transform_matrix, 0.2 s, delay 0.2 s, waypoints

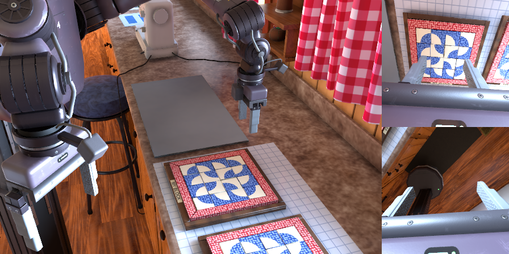R 468 -336 360, 0 0 -100, 0 -100 0, 110. L 553 247 215, 0 0 -100, 66 -75 0, 64. Base. Camera 826 -625 762, -39 76 -53, 90 44 -2
right matrix: 1.000 0.000 -0.002 0.468 0.000 -1.000 0.001 -0.336 -0.002 -0.001 -1.000 0.360; gripper: 0.110
left matrix: 0.749 0.663 0.001 0.553 0.663 -0.749 0.003 0.247 0.003 -0.002 -1.000 0.215; gripper: 0.064
base: 0.000 0.000 0.000

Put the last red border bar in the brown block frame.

done
